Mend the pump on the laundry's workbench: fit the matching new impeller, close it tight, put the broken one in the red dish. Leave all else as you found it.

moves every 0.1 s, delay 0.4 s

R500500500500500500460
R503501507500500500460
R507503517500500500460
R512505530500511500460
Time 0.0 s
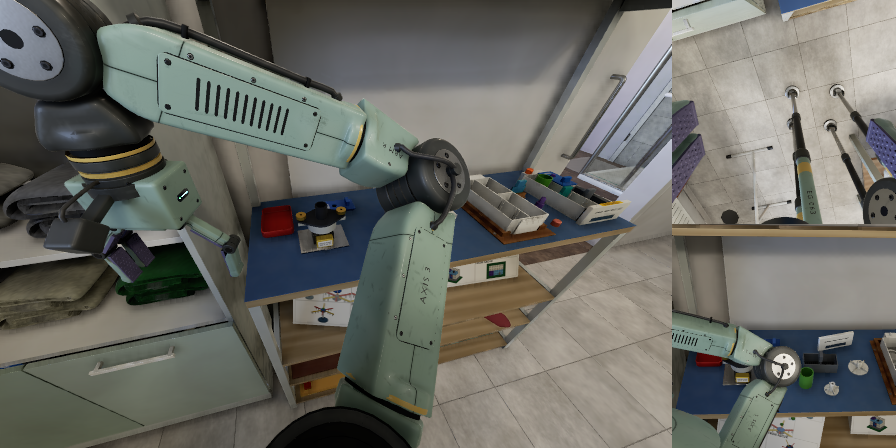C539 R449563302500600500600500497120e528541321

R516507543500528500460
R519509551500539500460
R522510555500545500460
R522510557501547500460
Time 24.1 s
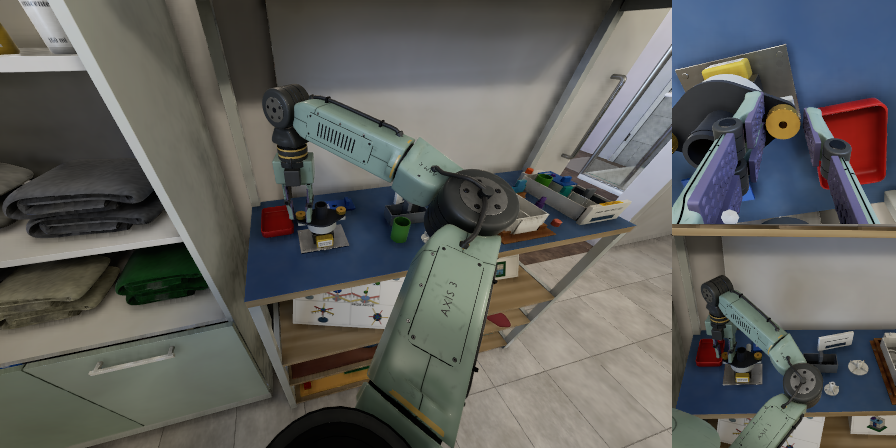C539 R477588370500600500401500510031e545549317

R500500500500555500500e500500500
R500499500500557500500
R500500500500556500500e501503501
R500500500500557500500
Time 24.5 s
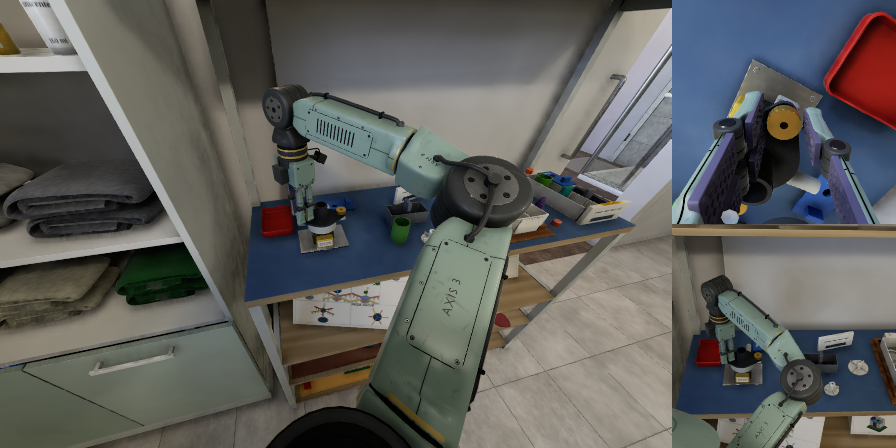C539 R477588370500600500435500576031e545545315

R499501500500555500500e500500500
R500500500500557500500e500500500
R500500500500556500500e500502501
R500500500500557500500e500501500
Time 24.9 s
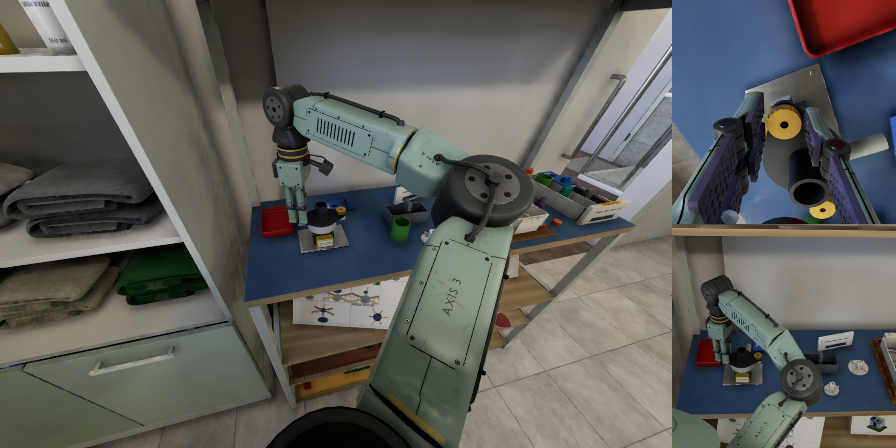C539 R477588370500600500526500597031e545545314

R500500500500557500500
R500500500500555500500e500500500
R500499500500557500500
R500500500500556500500e501503501
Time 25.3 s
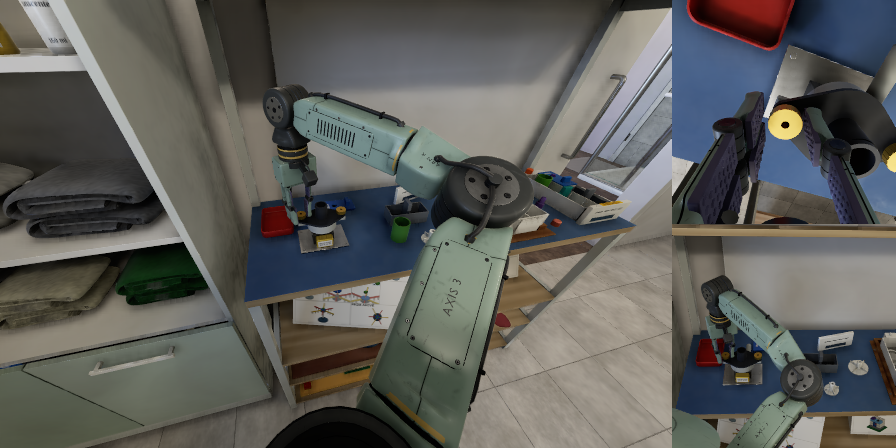C539 R477588370500600500590500545031e545545314

R501500500500556500500
R500501500500557500500e501502501
R500500500500556500500
R500500500500556500500
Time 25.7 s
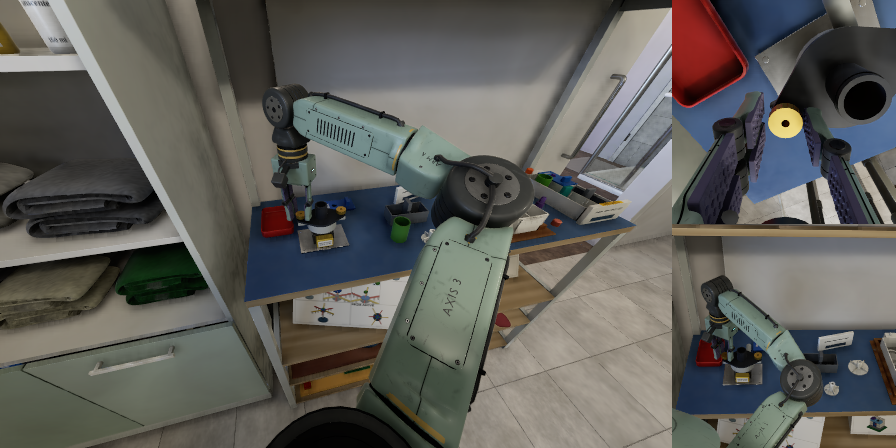C539 R476588370500600500592500461031e545544314

R501500500500546500500e500497498
R500499500500531500488e501505502
R500500500500517500500
hold
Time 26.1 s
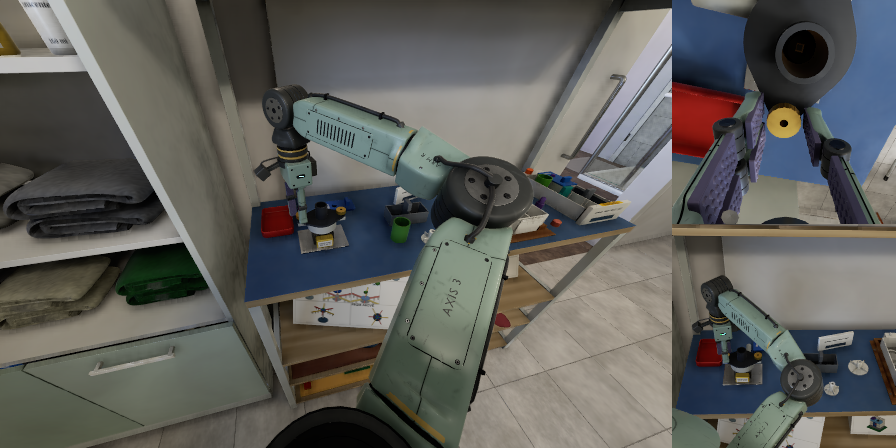C539 R477588370500600500532500405031e545544314

hold
hold
R500500500500500500494
R500500500500498500500
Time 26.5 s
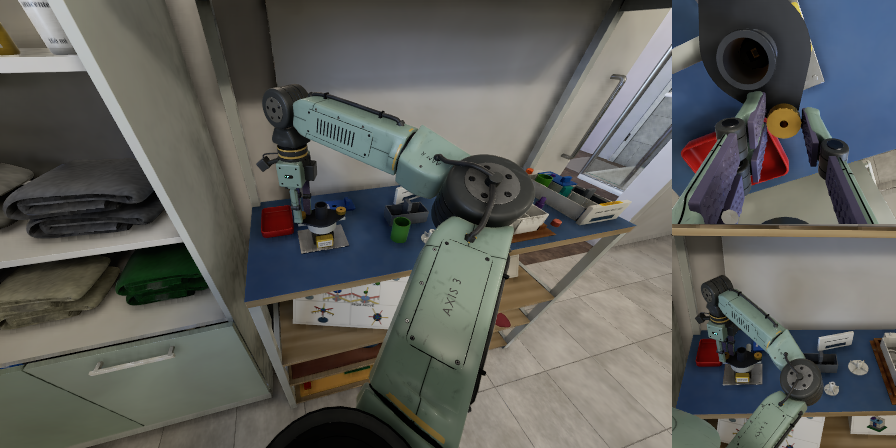C539 R477588370500600500481500402025e545544314

R500500500500480500500
R500500500500458500500
R500500500500447500500e502515506
R500499500500443500500
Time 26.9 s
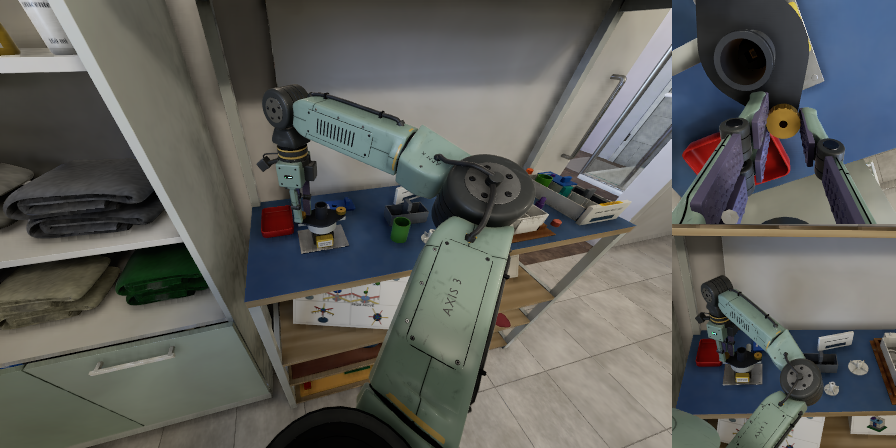C539 R477588370500600500481500402024e545544314

R500499500500443500500e500514506
R500499500500443500500
R500499500500444500500e499505503
R500499500500444500500e500497499
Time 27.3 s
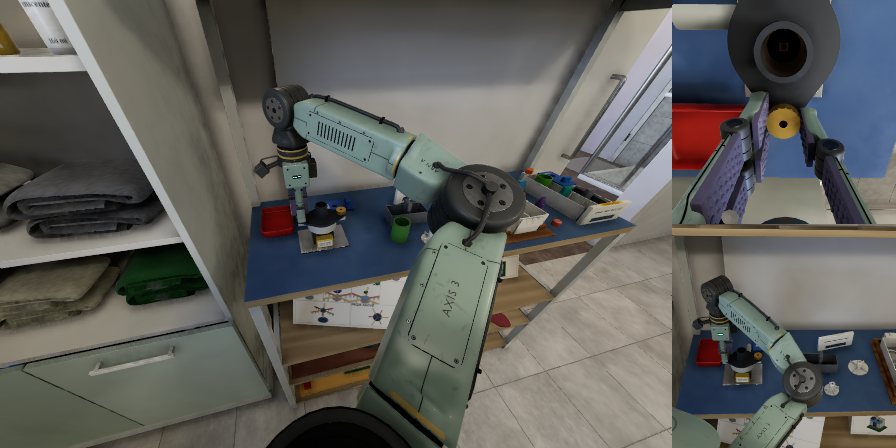C539 R477588370500600500532500405023e546548316

R499499500500443500500e499501501
R499499500500444500500e499496499
R499499500500442500500e499497500
R499499500500444500500e498504503
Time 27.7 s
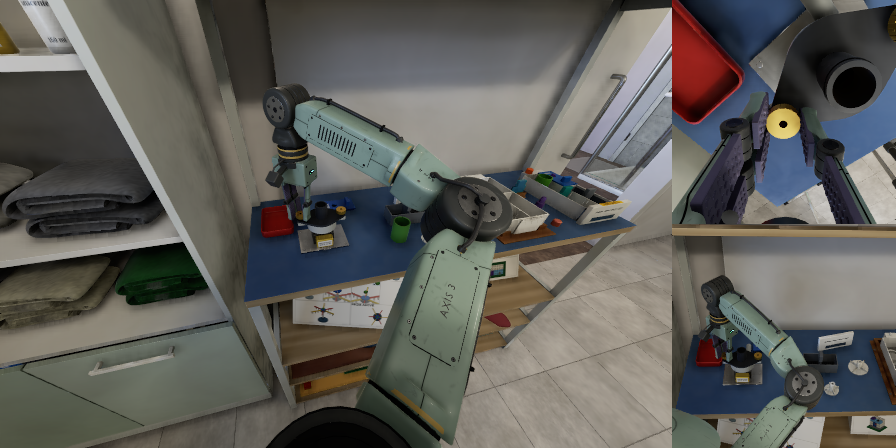C539 R477588370500600500593500463023e546553318

R499499500500444500500e499499500
R499498500500443500500e499499500
R499498500500443500500e499498500
R499498499500444500500e499497500
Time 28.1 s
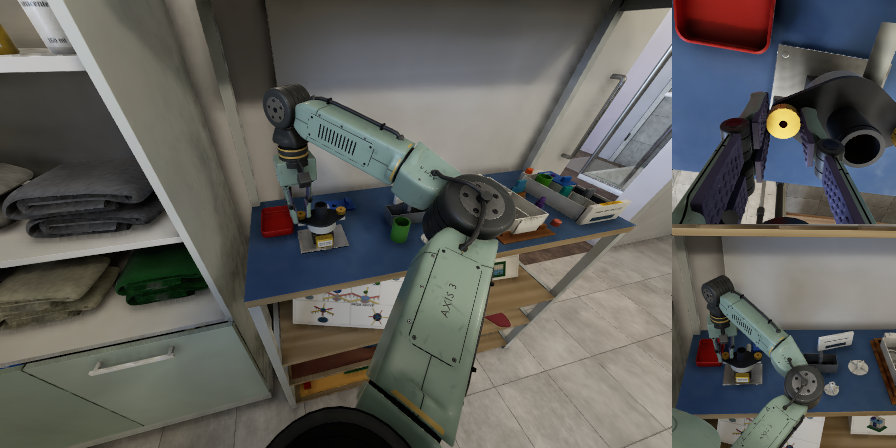C539 R477588370500600500593500537023e546553318

R499498499500443500500e499501501
R499498499500442500500e499497499
R499498499500442500500e499498500
R500498499500444500500e499500501
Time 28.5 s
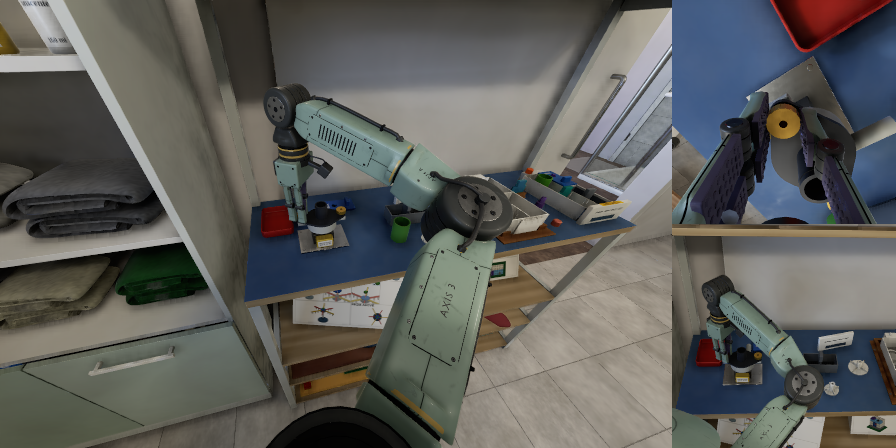C539 R477588370500600500533500594023e546553318

R500498499500443500500e500497499
R500498499500444500500e499501501
R500498499500444500500e499501501
R500497499500444500500e500498499
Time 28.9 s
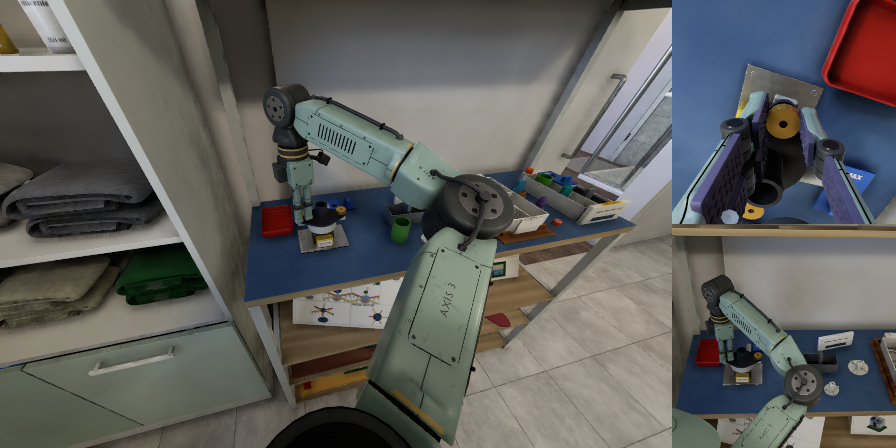C539 R477588371500600500441500581023e546553318

R500497499500443500500e500502501
R500497499500445500500
R500497500500455500500e499507503
R500497500500469500500
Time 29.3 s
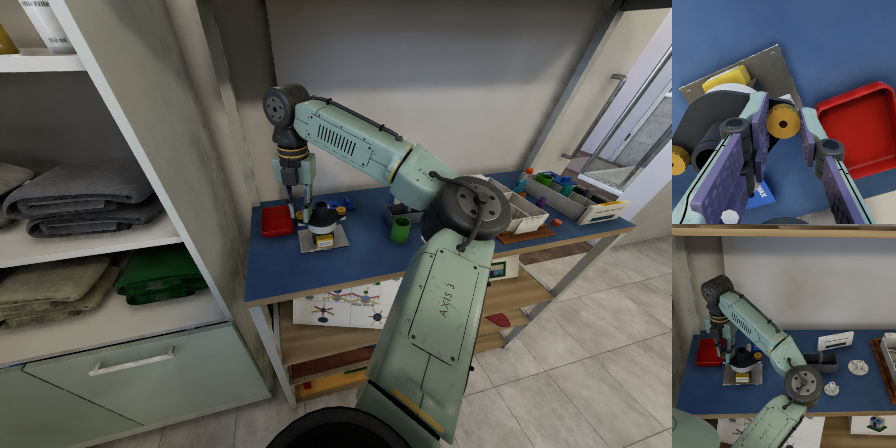C539 R477588370500600500400500507023e545553318

R500497500500483500500
hold
hold
R500499500500500500500
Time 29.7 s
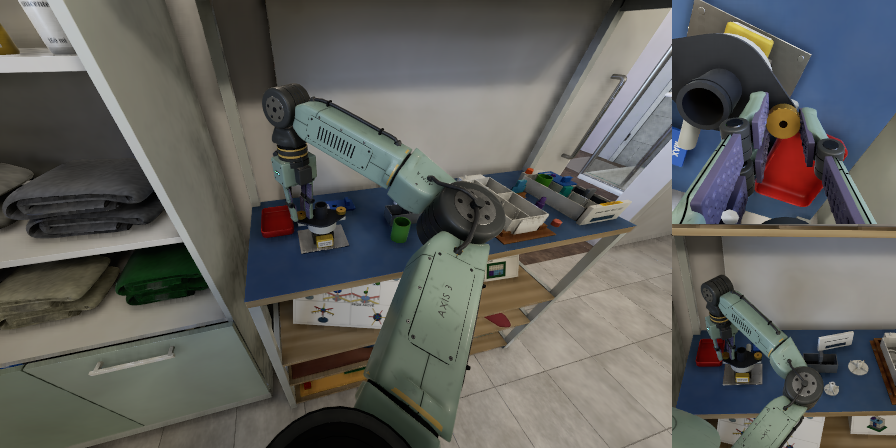C539 R477588370500600500420500440023e545556319

hold
hold
hold
R500500500
hold
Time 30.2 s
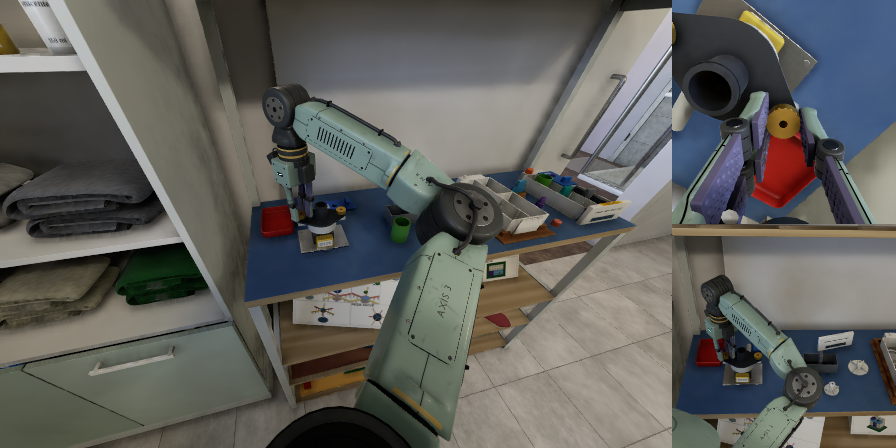C539 R477588370500600500435500424023e545557320

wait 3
R500500500500500500510
R500500500500500500507
hold
hold
R500500500500511500500
R500500500500534500500e501493497
R500500500500550500500
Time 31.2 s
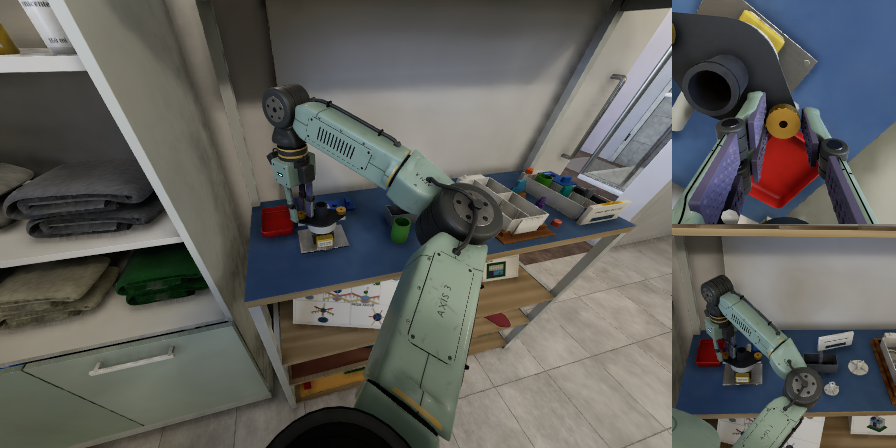C539 R477588370500600500435500424028e545557320

R500499499500556500500e501486494
R500500500500557500500
R500500500500556500500e500484493
R500500500500557500500
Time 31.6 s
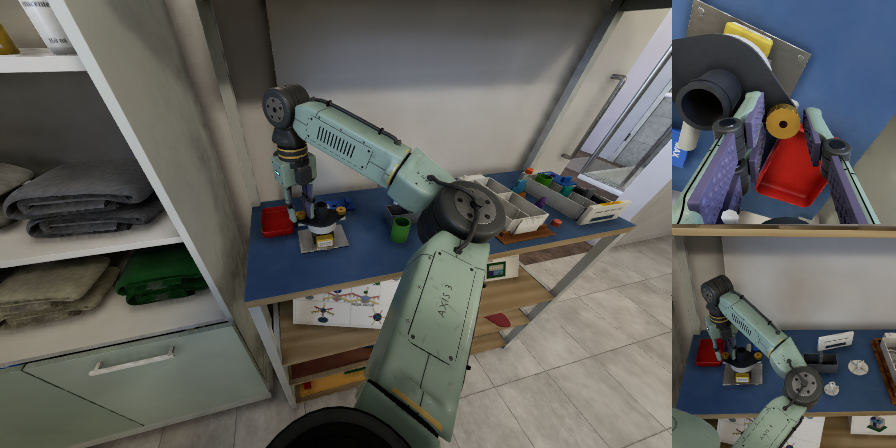C539 R477588370500600500414500449031e545556320

R500499500500557500500e500484492
R500500500500556500500
R500500500500557500500
R500500500500557500500e500496498
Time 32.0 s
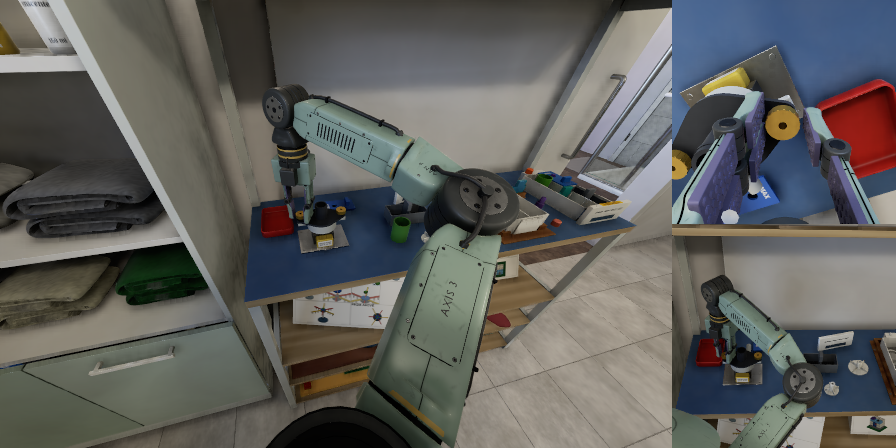C539 R477588370500600500405500532031e545550317

R500500500500556500500e500502501
R500500500500556500500e500502501
R500500500500557500500e500502501
R500499500500556500500e500500500
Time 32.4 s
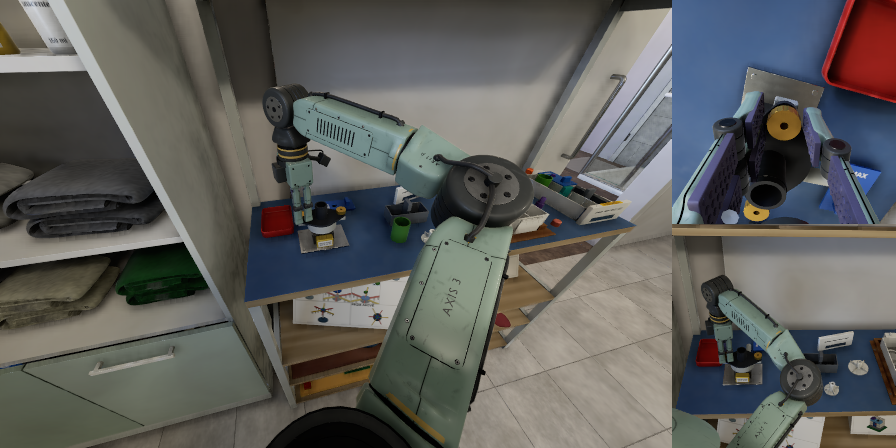C539 R477588370500600500464500593031e545544314

R500500500500555500500
R500500500500556500500e500500500
R500500500500558500500
R500500500500557500500e500503502
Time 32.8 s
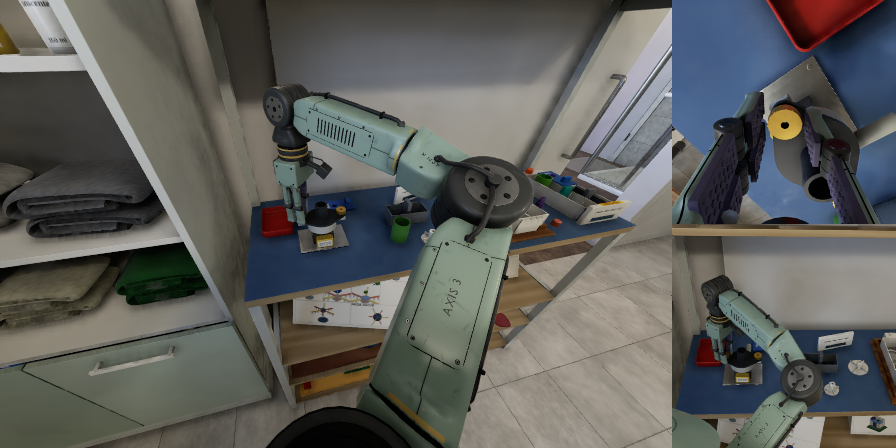C539 R477588370500600500537500593031e545544314

R500500500500556500500
R500500500500557500500e500502501
R500500500500556500500
R500500500500557500500e500502501
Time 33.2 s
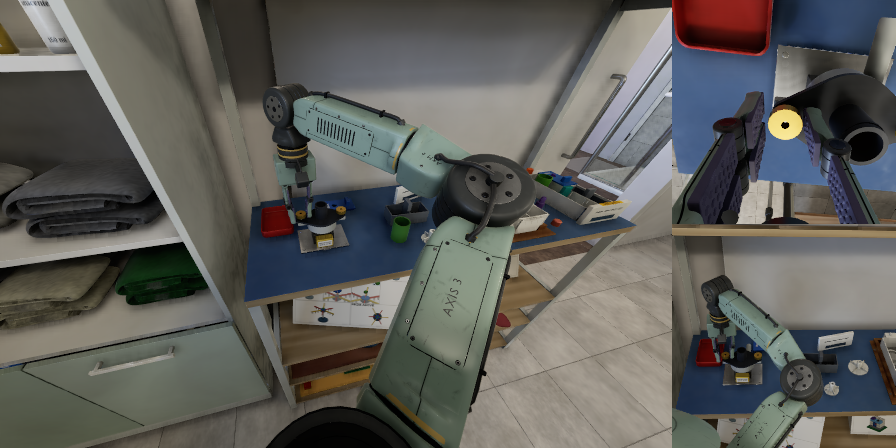C539 R477588370500600500595500532031e545543314

R500500500500556500500
R500500500500556500500e500500500
R501500500500557500500
R500500500500551500500
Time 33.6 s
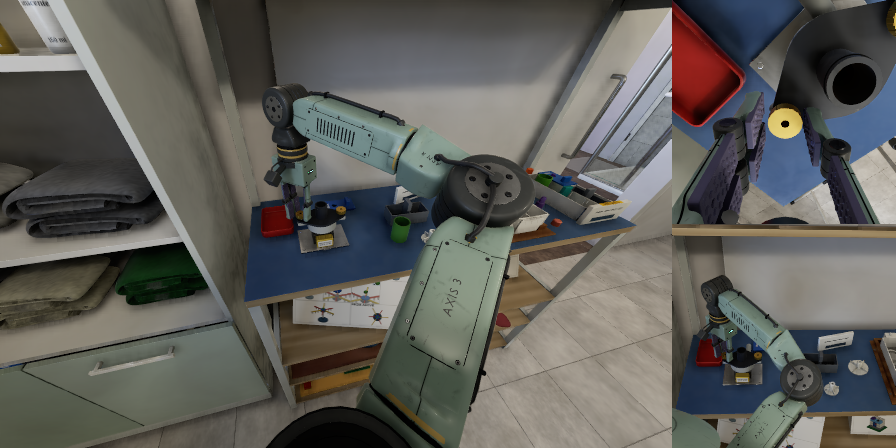C539 R477588370500600500580500441031e545544314

R500500500500536500500
R500500500500522500489
R501500500500509500500
hold
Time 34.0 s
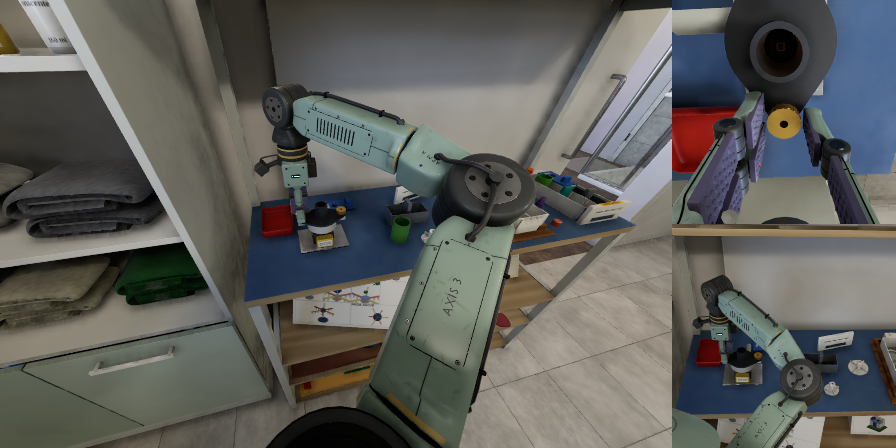C539 R477588370500600500509500400031e545543314

hold
R500500500500500500500
R500500500500500500494
R500500500500489500500
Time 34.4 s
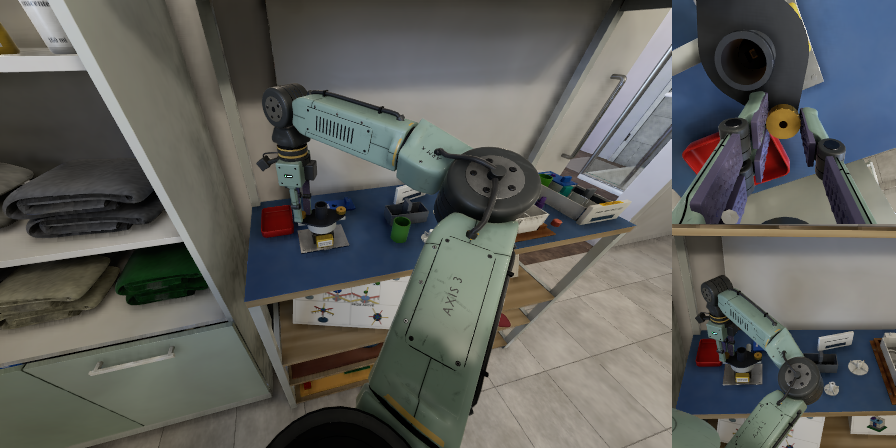C539 R477588370500600500481500402024e545541313

R500499500500467500500
R500499500500450500500e503515507
R500499500500444501500
R500499500500443500500e501515507
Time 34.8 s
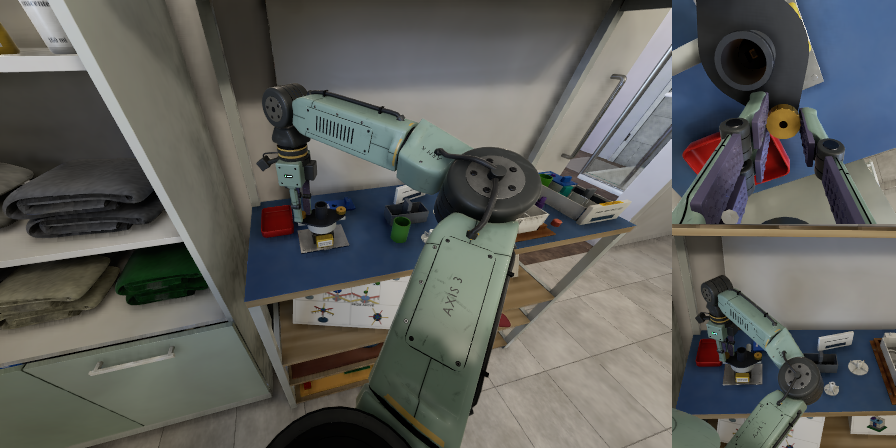C539 R477588370500600500481500402024e545541313

R500499500500443500500
R500499500500444500500e500514506
R499499500500444500500
R499499500500444500500e499500501
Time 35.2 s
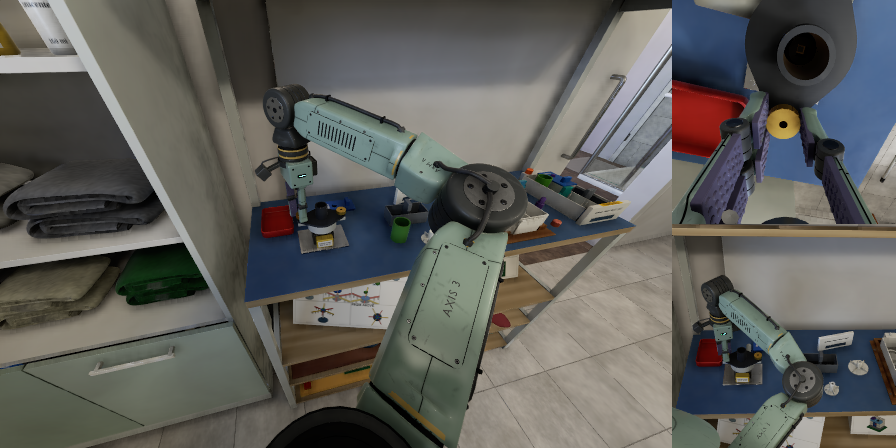C539 R477588370500600500554500416023e546547315

R499499500500443500500e499496499
R499499500500443500500e498502502
R499498500500443500500e499498500
R499498500500443500500e499499500
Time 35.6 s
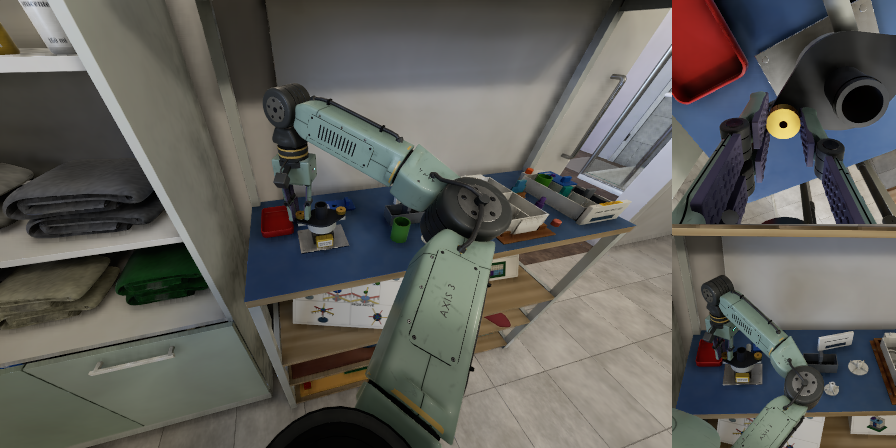C539 R477588370500600500599500486023e546554318

R499498500500444500500e499498500
R499498499500444500500e499496499
R499498499500444500500e499501501
R499498499500443500500e499496499
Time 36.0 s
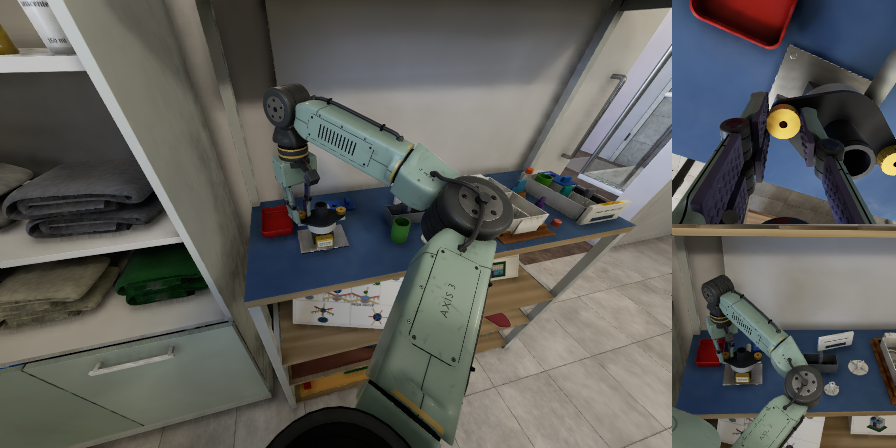C539 R477588370500600500575500566023e546553318

R499498499500443500500e499497500
R500498499500442500500e499500501
R500498499500443500500e500498499
R500498499500443500500e499501501
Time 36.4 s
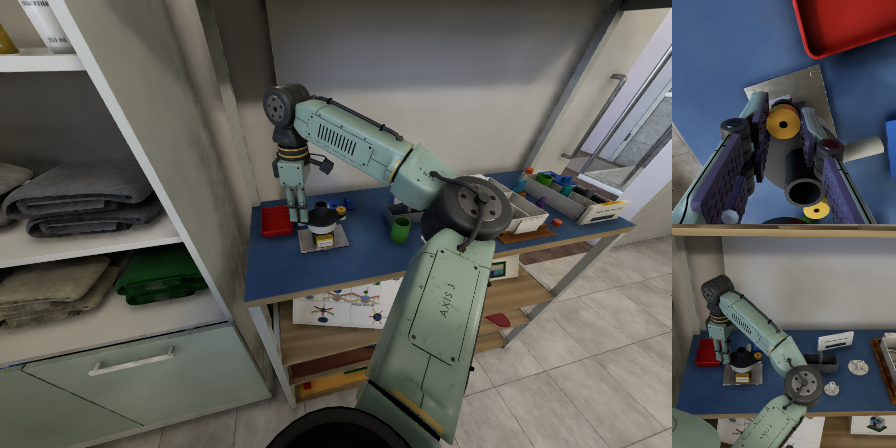C539 R477587370500600500500500600023e546553318

R500497499500443500500e499496499
R500497499500443500500e499498500
R500497499500443500500e499504502
R500497500500443500500e499498500
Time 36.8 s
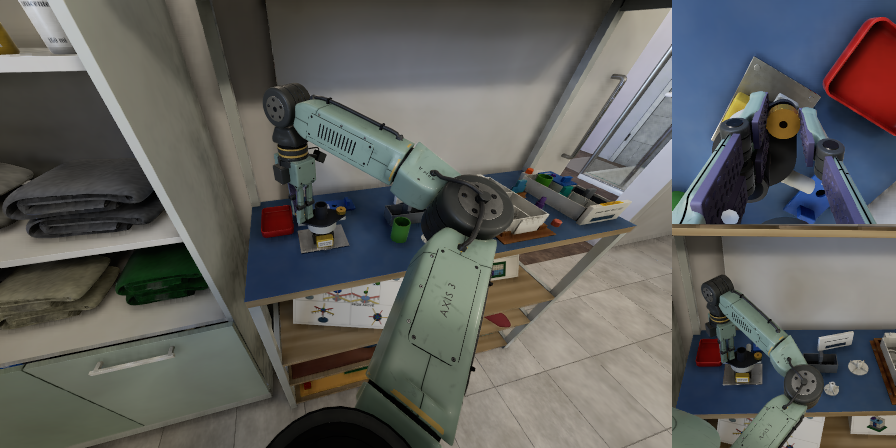C539 R477588370500600500424500565023e546553318

R500497500500444500500e499498500
R500497500500450500500
R500497500500464500500e499506503
R500497500500479500500
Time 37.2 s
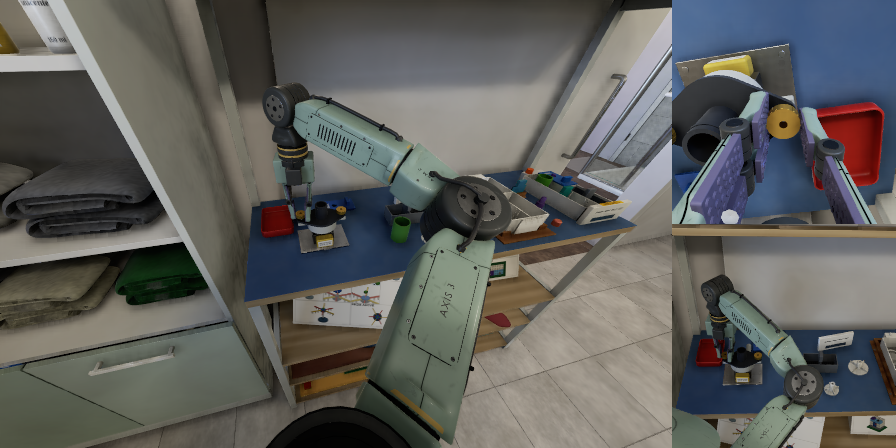C539 R477587370500600500401500483023e545553318

R500497500500490500500
hold
hold
R500500500
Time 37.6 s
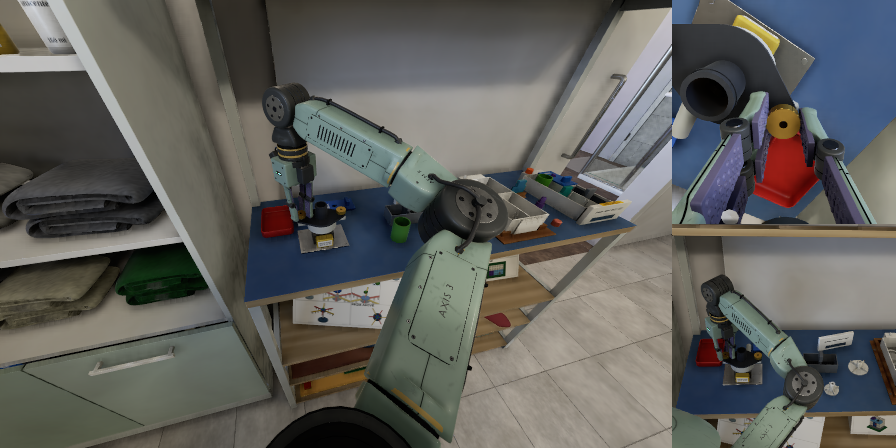C539 R477588370500600500432500427023e545555319

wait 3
R500500500500500500510
R500500500500500500507
hold
hold
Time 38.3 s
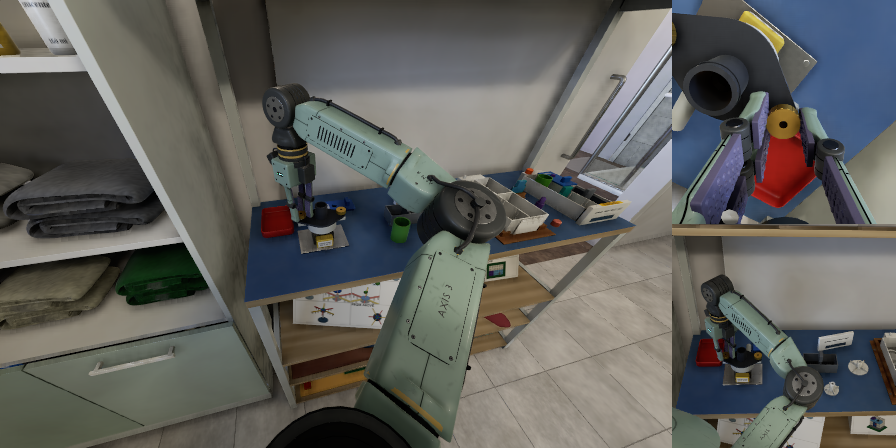C539 R477588370500600500435500424023e545556319

hold
R500500500500517500500
R500500500500540500500e501491496
R500500500500553500500
R500500500500556500500e501485493
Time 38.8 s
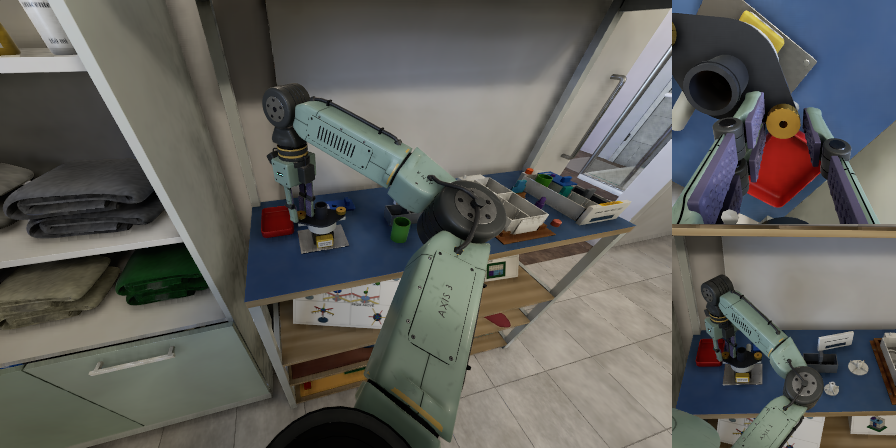C539 R477588370500600500435500424031e545556319

R500500500500555500500
R500499500500556500500e500485493
R500500500500556500500e499483492
R500500500500557500500
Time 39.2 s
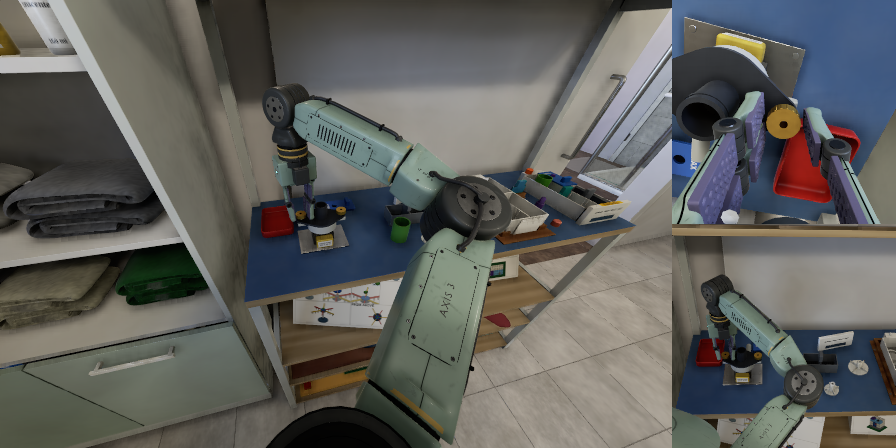C539 R477588370500600500406500465031e545553318

R500500500500556500500e500496498
R500500500500556500500
R500500500500556500500e500500500
R500499500500556500500
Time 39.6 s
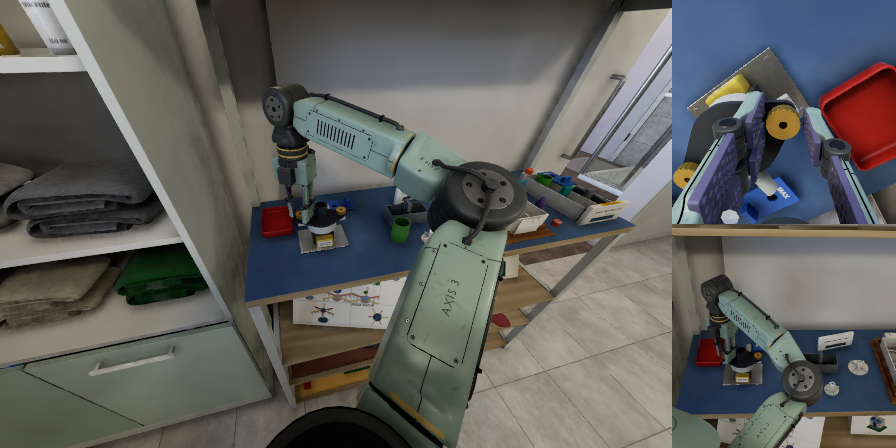C539 R477588370500600500412500547031e545546315

R500500500500556500500e500502501
R500500500500557500500
R499500500500556500500e500500500
R500500500500555500500e500502501
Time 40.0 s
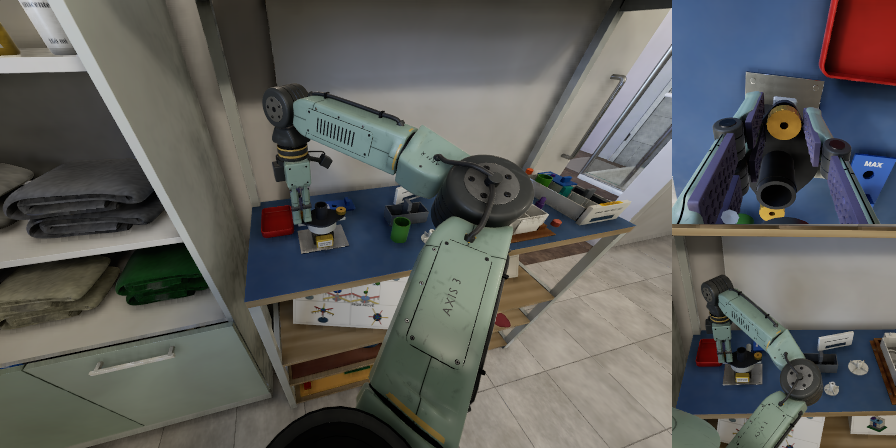C539 R477588370500600500477500597031e545544314

R500500500500557500500e500502501
R500500500500556500500e500501501
R500500500500557500500
R500500500500556500500e500500500
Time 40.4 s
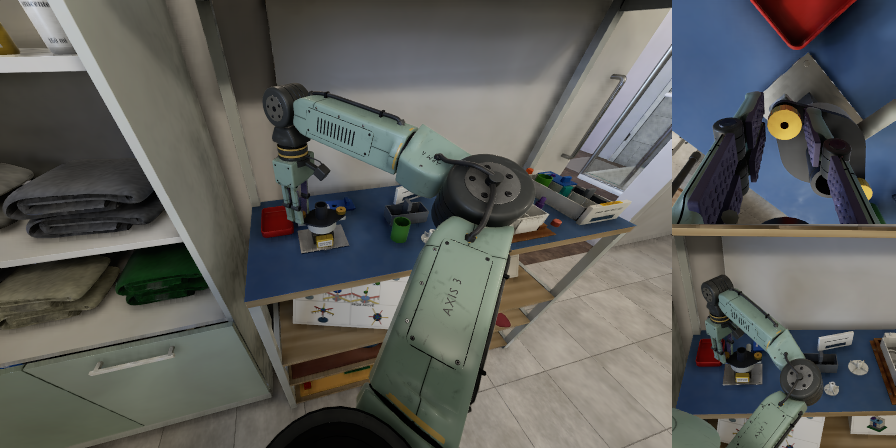C539 R477587370500600500558500582031e545544314

R500500500500555500500
R500500500500556500500e500502501
R500500500500555500500
R500500500500556500500e501503501
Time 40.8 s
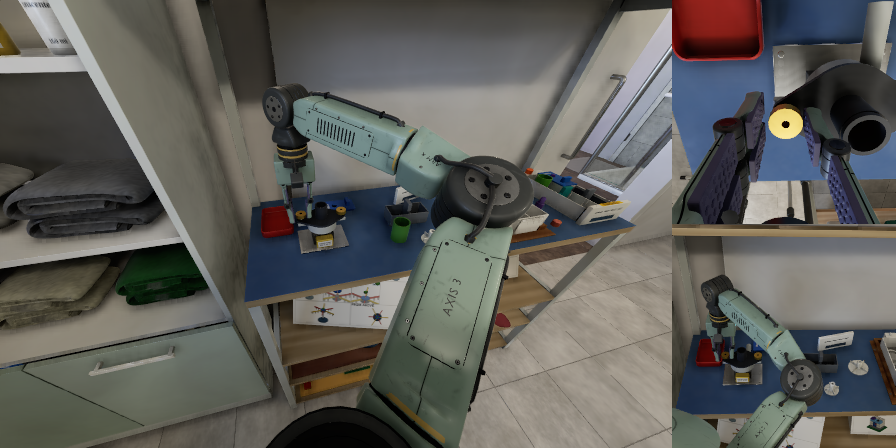C539 R477588370500600500600500509031e545544314

R501500500500556500500
R500500500500555500500
R500500500500545500500e500501500
R500500500500532500489
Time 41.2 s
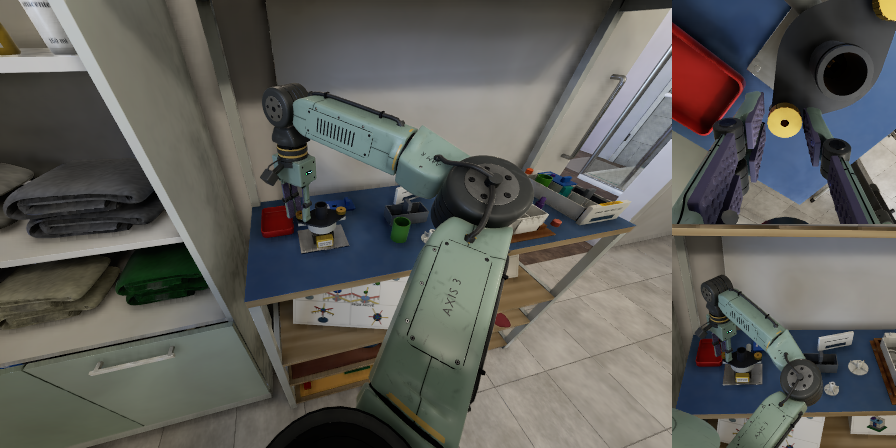C539 R476588370500600500572500431031e545544314

R501500500500517500500
R500499500500507500500
hold
hold
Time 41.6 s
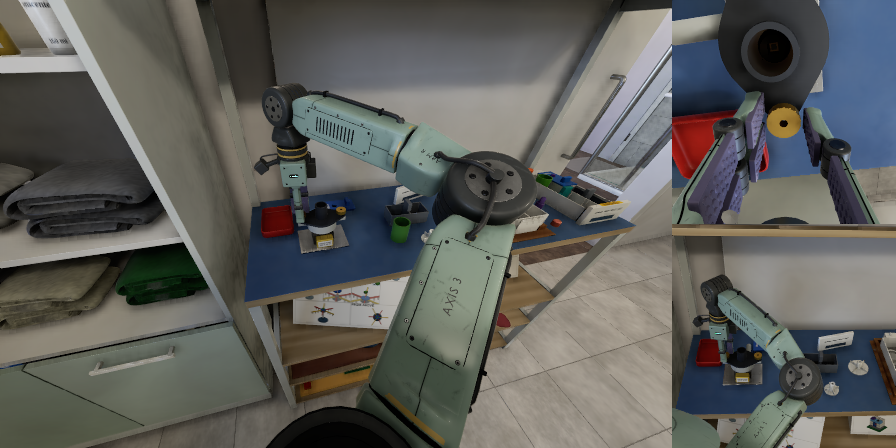C539 R477587371500600500501500400031e545543314

hold
R500500500500499500494
R500500500500483500500
R500500500500460500500
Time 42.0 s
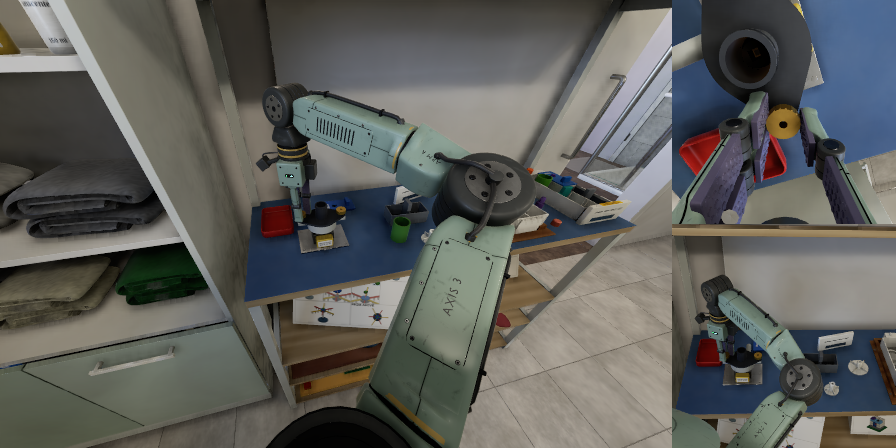C539 R477587370500600500485500401024e545543314

R500500500500447500500e502516507
R500499500500444500500
R500499500500445500500e500514507
R500500500500444500500
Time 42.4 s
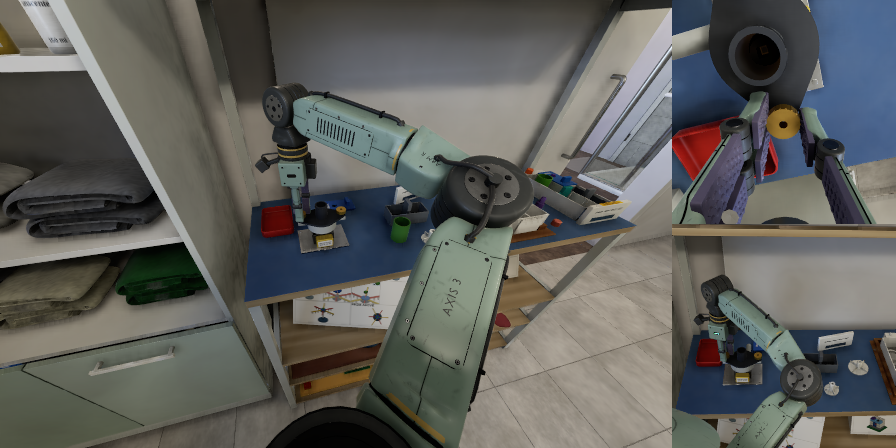C539 R477587370500600500504500400024e545544314

R500500500500443500500e499506503
R500500500500443500500e499497499
R500499500500445500500
R500499500500445500500e500499500
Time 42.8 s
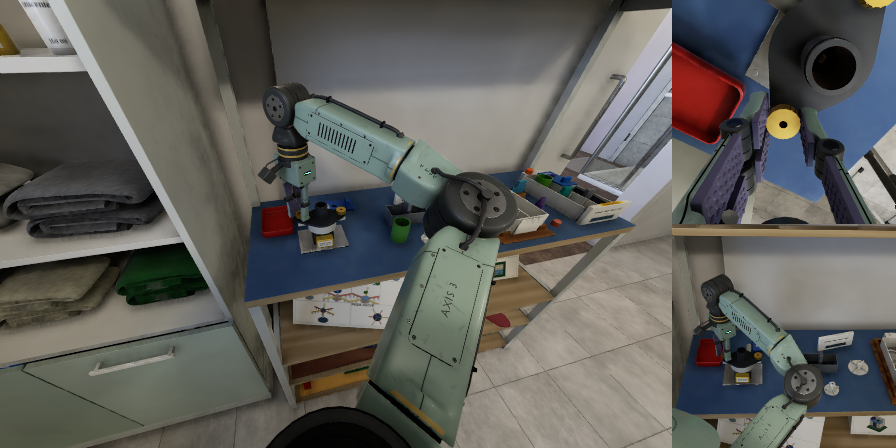C539 R477587370500600500570500429023e546551317

R499501500500444500500e499497500
R500500500500444500500e499502502
R500499500500444500500e500498499
R500499500500444500500e500498499
